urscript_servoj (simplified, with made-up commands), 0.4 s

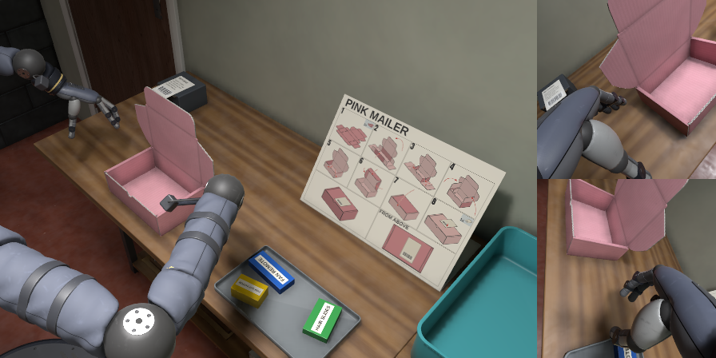R joints 69 73 -74 105 100 -54 -28, 504 -298 913, 0 0 -100, 59 81 0, 46, tips 15 16 124, 24 77 126, 6 77 125, -10 40 66, -21 39 60. L joints 79 68 -86 119 73 -48 40, 494 194 923, -9 -24 -97, -93 36 0, 96, tips 15 12 123, 21 -105 125, 4 -106 125, -12 -107 121, -28 -105 102. Torso joints 656. Base. Camera 41 -922 1750, 52 53 -67, 71 -71 0
right: servoj([1.2106, 1.2740, -1.2886, 1.8329, 1.7456, -0.9498, -0.4953])
right: rq_move(133)
right: set_thumb([0.015, 0.016, 0.124])
right: set_index([0.024, 0.077, 0.126])
right: set_middle([0.006, 0.077, 0.125])
right: set_ring([-0.010, 0.040, 0.066])
right: set_little([-0.021, 0.039, 0.060])
left: servoj([1.3797, 1.1785, -1.5071, 2.0781, 1.2801, -0.8356, 0.6930])
left: rq_move(0)
left: set_thumb([0.015, 0.012, 0.123])
left: set_index([0.021, -0.105, 0.125])
left: set_middle([0.004, -0.106, 0.125])
left: set_ring([-0.012, -0.107, 0.121])
left: set_little([-0.028, -0.105, 0.102])
set_torso([0.656])
set_base([0.000, 0.000, 0.0000])

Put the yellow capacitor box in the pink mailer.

right: servoj([1.1562, 1.2314, -1.2431, 1.5870, 2.0040, -1.1744, -1.1105])
right: rq_move(22)
right: set_thumb([0.015, -0.005, 0.124])
right: set_index([0.024, 0.099, 0.126])
right: set_middle([0.006, 0.098, 0.125])
left: servoj([1.3795, 1.1792, -1.5072, 2.0775, 1.2814, -0.8350, 0.6913])
left: rq_move(49)
left: set_thumb([0.015, -0.001, 0.124])
left: set_index([0.021, -0.093, 0.126])
left: set_middle([0.004, -0.095, 0.125])
left: set_ring([-0.012, -0.094, 0.121])
left: set_little([-0.028, -0.096, 0.107])
set_base([0.000, 0.000, -0.0005])
